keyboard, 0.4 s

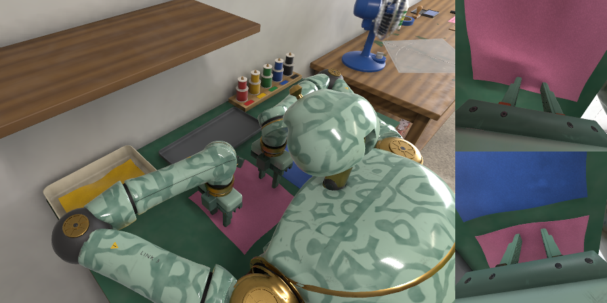R 118 660 571, 1 100 0, 69 -1 -72, 40. L -22 661 445, 0 100 0, 68 1 -73, 40. Base. Camera 1480, 0 69 72, 100 0 0

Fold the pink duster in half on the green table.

R> f3 L> f3
